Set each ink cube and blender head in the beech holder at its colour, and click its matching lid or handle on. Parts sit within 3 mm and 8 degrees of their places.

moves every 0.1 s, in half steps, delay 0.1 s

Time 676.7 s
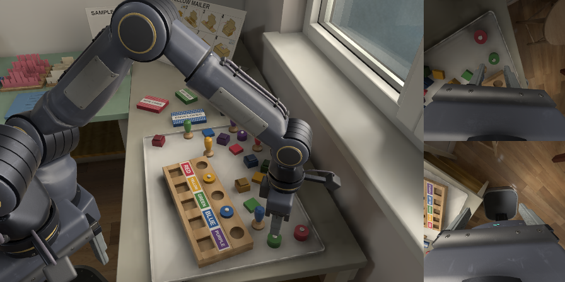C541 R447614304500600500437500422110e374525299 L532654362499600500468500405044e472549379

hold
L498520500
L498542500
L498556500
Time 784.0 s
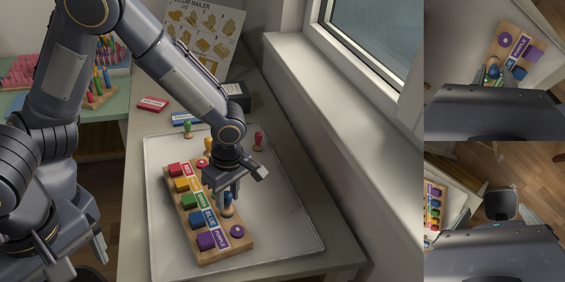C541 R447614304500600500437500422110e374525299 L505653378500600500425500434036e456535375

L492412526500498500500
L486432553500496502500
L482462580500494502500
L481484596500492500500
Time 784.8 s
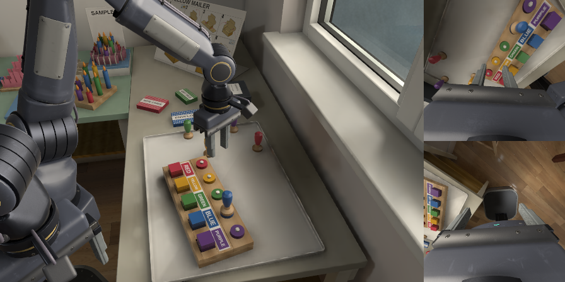C541 R447614304500600500437500422110e374525299 L499636406500600499430499428036e441527392

L477512607502492500500e521512507
L478518605500492500500
L479530599500492500500
L480540592500492500500
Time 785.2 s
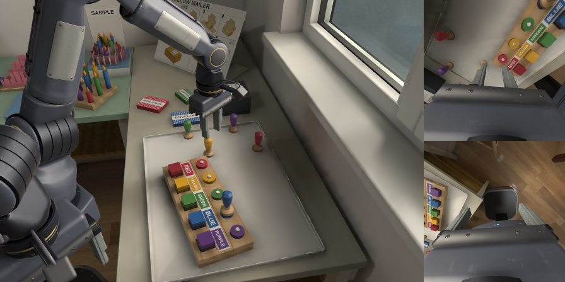C541 R447614304500600500437500422110e374526299 L495640428500600499435499424036e444529394

L483550570502494500500
L489552546
L492546524
L495532509
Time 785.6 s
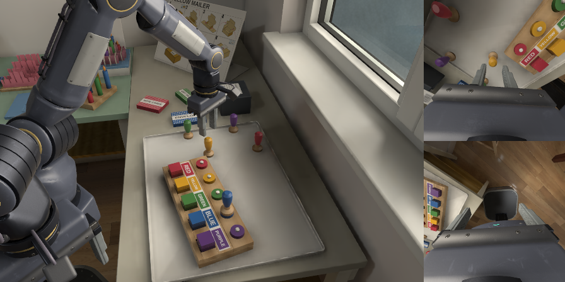C541 R447614304500600500437500422110e374526299 L493650441500600500437500422036e455536397

L496516501500498498500
hold
L498498500
hold
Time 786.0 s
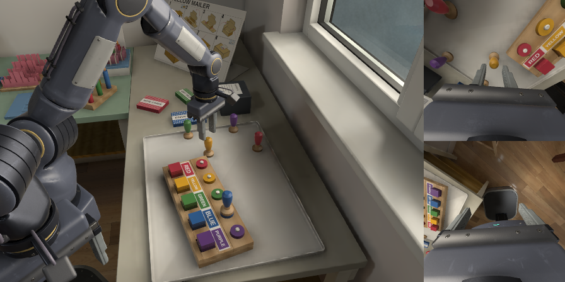C541 R447614304500600500437500422110e374526299 L492653441500600500438500422036e458538399

hold
hold
L498522498
L498548498
L498562500
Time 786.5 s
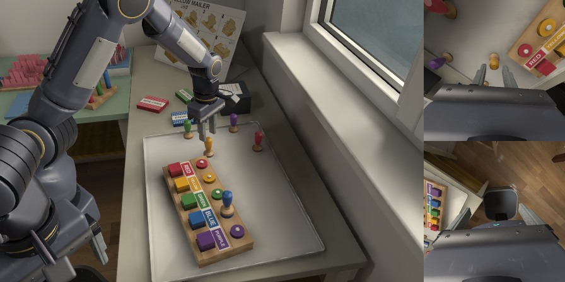C541 R447614304500600500437500422110e374526299 L492656441500600500438500422036e459539399

L498558500
L498546500
L498532498500500500477
L498514500
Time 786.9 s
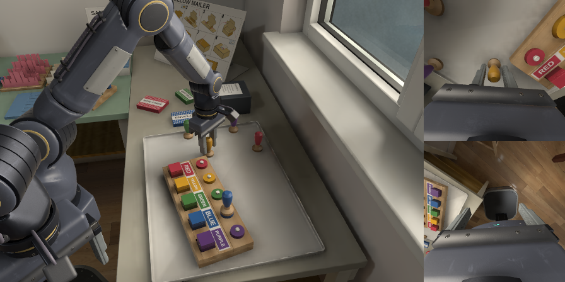C541 R447614304500600500437500422110e374526299 L492668441500600500438500422036e466546402

hold
hold
hold
hold
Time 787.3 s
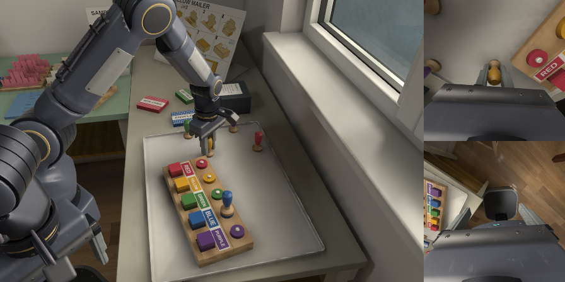C541 R447614304500600500437500422110e374526299 L492669441500600500438500422025e467547402

hold
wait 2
L498478498e494490487
L498454490
L499432468
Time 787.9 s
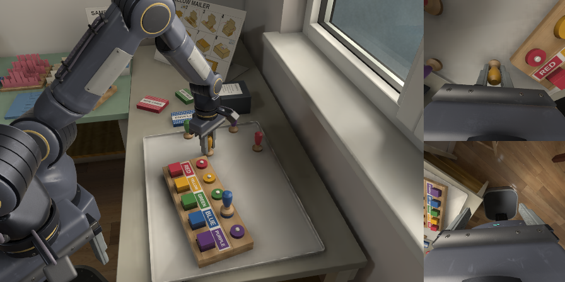C541 R447614304500600500437500422110e374526299 L492667441500600500438500422024e467547401

L499430443
L499446419
L501470405
L503488402
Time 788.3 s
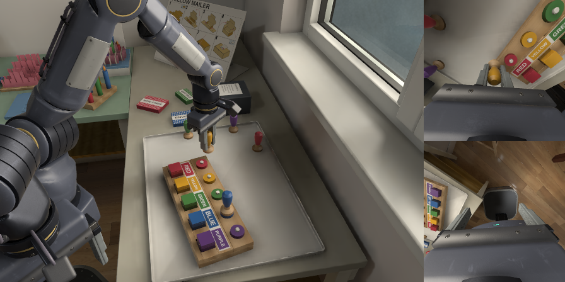C541 R447614304500600500437500422110e374526299 L493655428500600500438500422024e457537394

L502496409
L500498421
L498498438
L498502460
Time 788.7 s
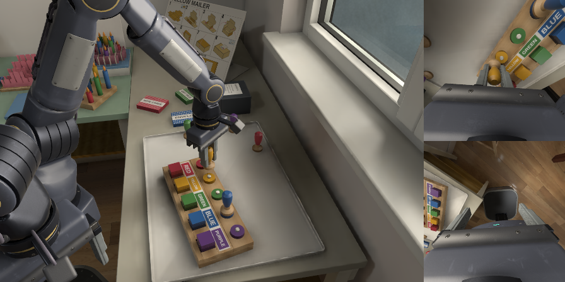C541 R447614304500600500437500422110e374526299 L493654411500600500438500422024e453533387

L498506478
L498504490
hold
hold
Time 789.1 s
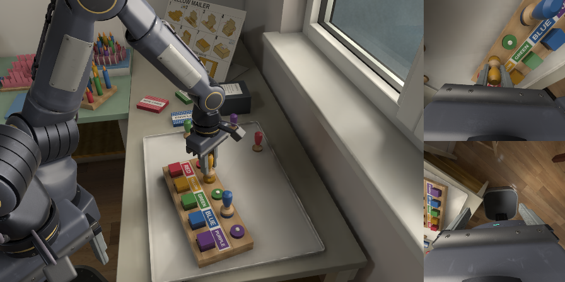C541 R447614304500600500437500422110e374526299 L494655407500600500438500422024e453533385

hold
L498504500
L498510500
L498514500
L498514498
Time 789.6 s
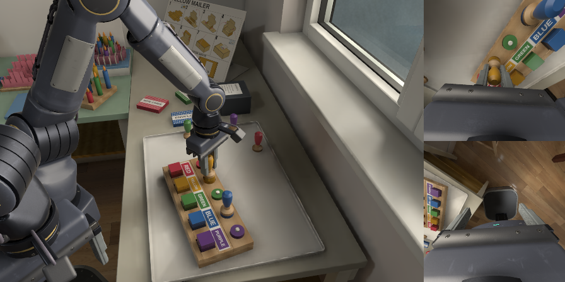C541 R447614304500600500437500422110e374526299 L494656407500600500438500422024e454533385

L498512498
L498512498e515508492
L496514501
L498518500
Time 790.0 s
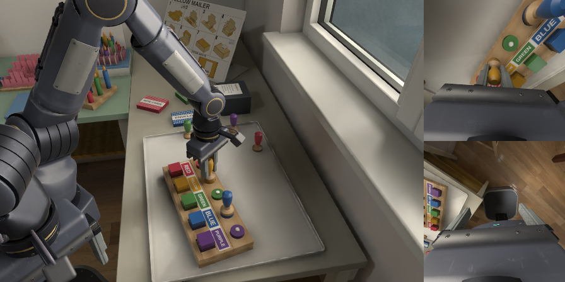C541 R447614304500600500437500422110e374526299 L494659406500600500438500422024e456535384

L498524500
L498530500
hold
hold
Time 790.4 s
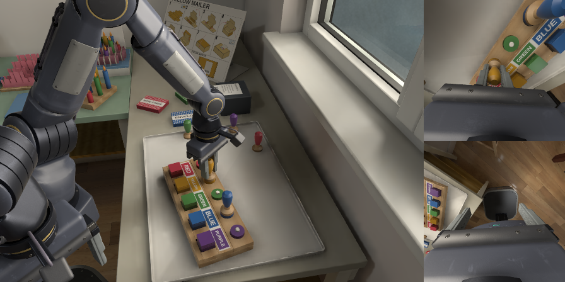C541 R446614304500600500437500422110e374525299 L494659407501600500438500422024e457535384

hold
L496514499
L496502499500500502512
L496500499
hold
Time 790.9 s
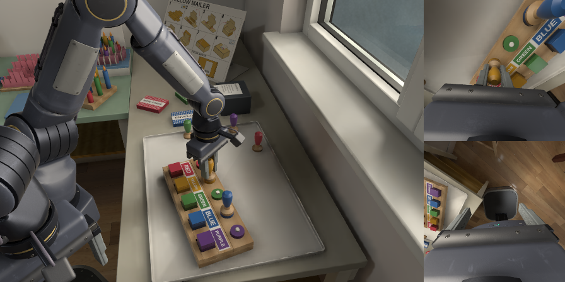C541 R447614304500600500437500422110e374526299 L494659407501600500438500422024e456535384

hold
hold
hold
L498492500
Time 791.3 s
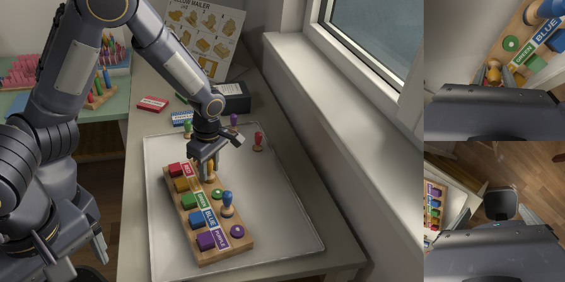C541 R447614304500600500437500422110e374526299 L494659406500600500438500422036e457535384

L498474500
L498450500
L498426500
L501414504
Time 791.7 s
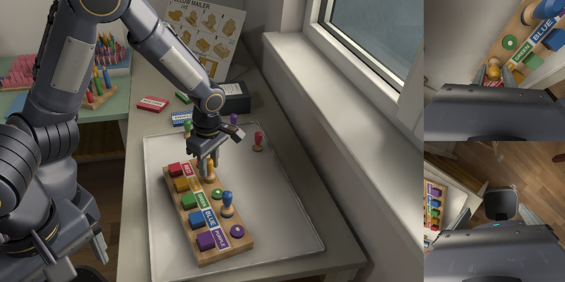C541 R447614304500600500437500422110e374526299 L494654407500600500438500422036e452533385

L515424520500498500500
L535446539500496500500
L554472560500492500500
L566490572500492500500e570536485
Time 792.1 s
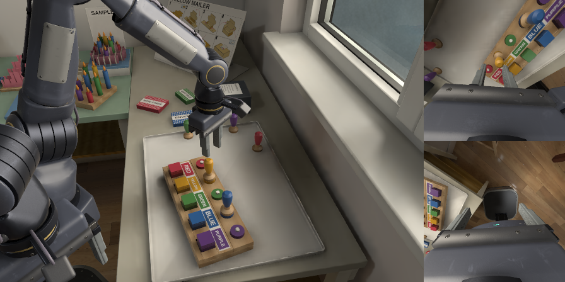C541 R447614304500600500437500422110e374526299 L497640411500600500439500421036e444528388

L570500580500490500500
L572502580500490500500
L570506580500490500500
L570512580502490498500
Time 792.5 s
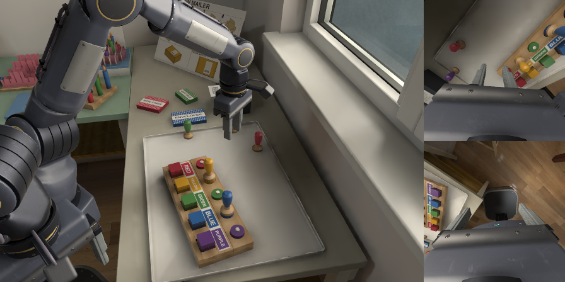C541 R447614304500600500437500422110e374526299 L512639426500600500444499417036e459537387

L567524574502490498500
L564532571500492498500
L549542555500494498500
L535548539500494498500
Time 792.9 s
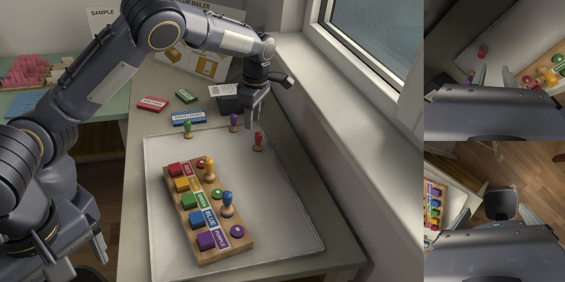C541 R447614304500600500437500422110e374526299 L526644442500600500450499413036e473552394

L517542520
L505530507e516528501
L498514502
L498504498502500500500
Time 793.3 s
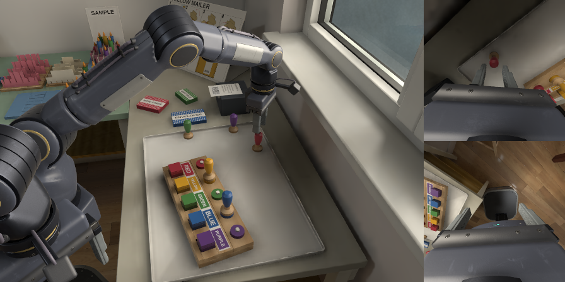C541 R447614304500600500437500422110e374526299 L531652448500600499452499412036e479561398

hold
hold
L496522501
L498548500
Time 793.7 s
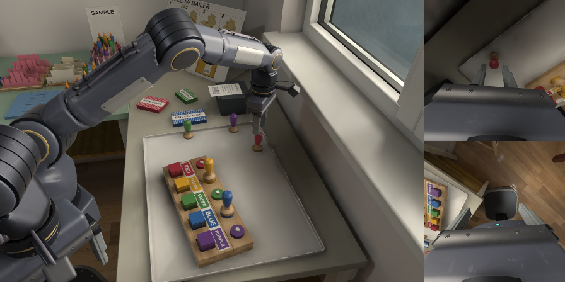C541 R447614304500600500437500422110e374526299 L531653447500600500452500412036e480562397

L498564500
L498558500
L496544501
L496530499500500500477
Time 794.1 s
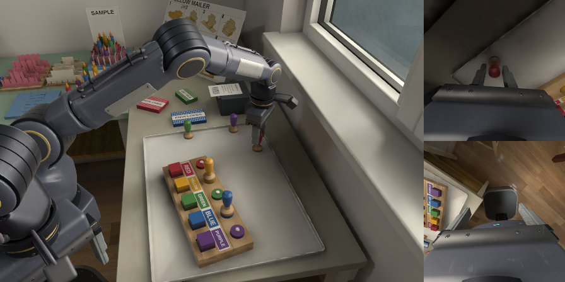C541 R447614304500600500437500422110e374526299 L531665448500600500452500412036e483568399

L498516498
hold
hold
L498498500
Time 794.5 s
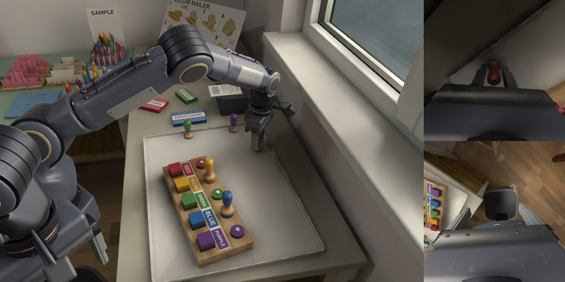C541 R447614304500600500437500422110e374526299 L531669447500600500452500412036e484570399

hold
hold
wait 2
L491476497
L482454491
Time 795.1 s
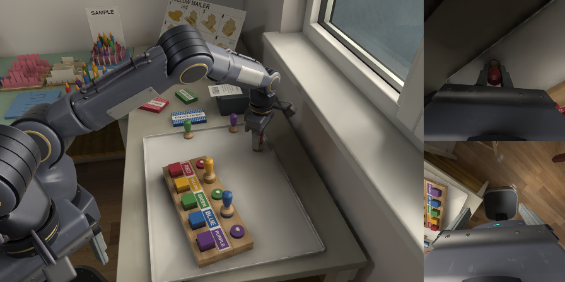C541 R447614304500600500437500422110e374526299 L531669447500600500452500412024e484570399

L459442474
L433446460
L415456449e449416462
L409468448e448424466
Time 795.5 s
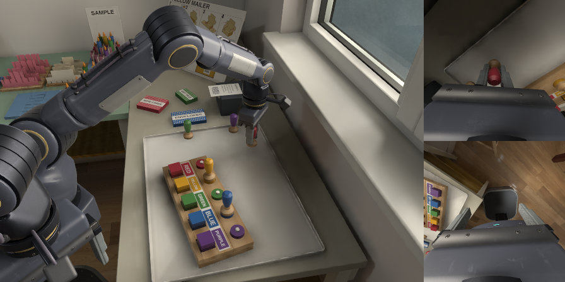C541 R447614304500600500437500422110e374526299 L524660443500600500452500412024e478558395

L408480444e445432472
L406484444e440436479
L412490445e441446485
L417492450e444452491
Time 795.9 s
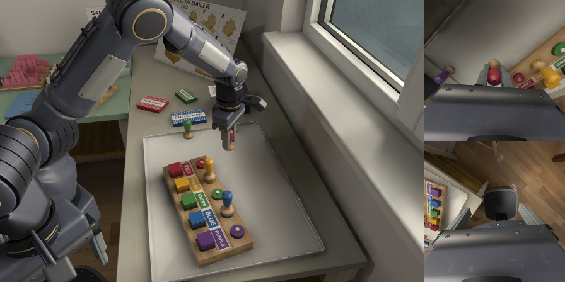C541 R447614304500600500437500422110e374526299 L505655432500600500452500412024e466543389

L429496459e452464493
L444498468e465474496
L462502478e479486497
L477504485
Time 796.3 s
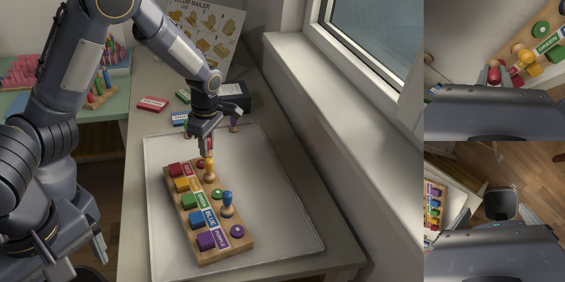C541 R447614304500600500437500422110e374526299 L491654423500600500452500412024e455535388

L487504494
hold
hold
hold
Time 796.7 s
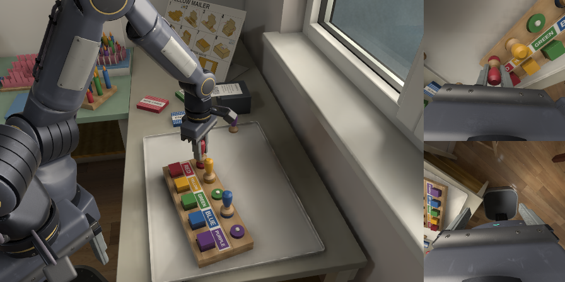C541 R447614304500600500437500422110e374526299 L488655421500600500452500412024e454534388

L500502500
L500508500
L498512500
L496514499
L496514499
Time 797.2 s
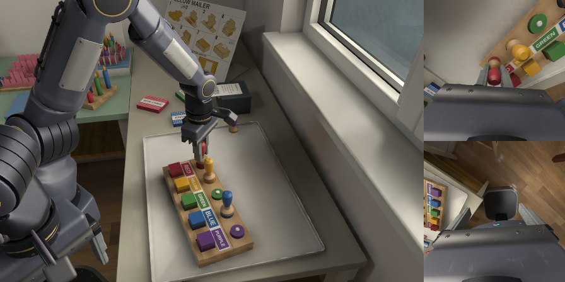C541 R447614304500600500437500422110e374526299 L488657421500600500452500412024e456535388

L498514498
L498514500
L498516500
L498520500
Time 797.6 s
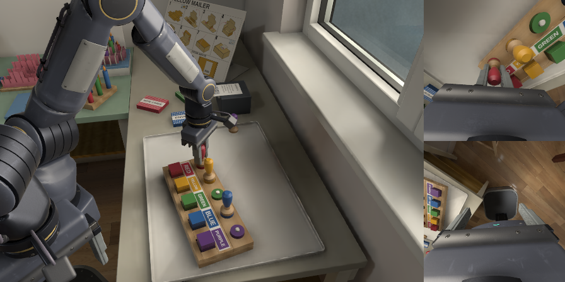C541 R447614304500600500437500422110e374526299 L488659421500600500452500412024e457536389

L498526500
hold
hold
L498526498
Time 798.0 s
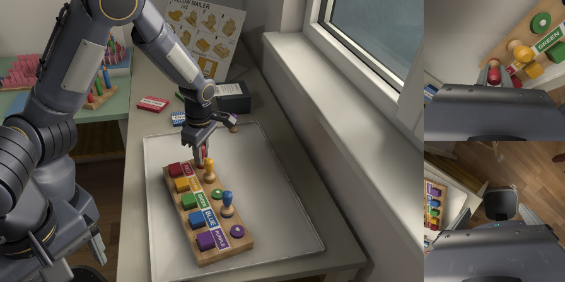C541 R446614304500600500437500422110e374526299 L488659421500600500452500412024e458536389

hold
L498524498
L498512498
L498500498500500500512
L496498499
hold
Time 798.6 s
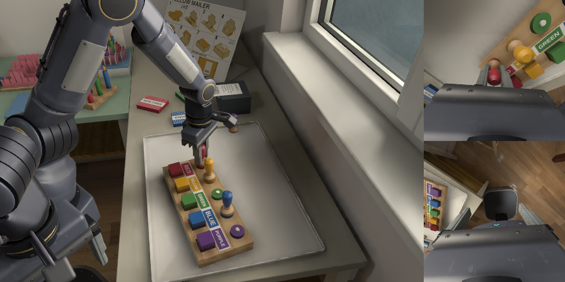C541 R447614304500600500437500422110e374526299 L488659421500600500452500412024e457536389

hold
hold
hold
L498494500
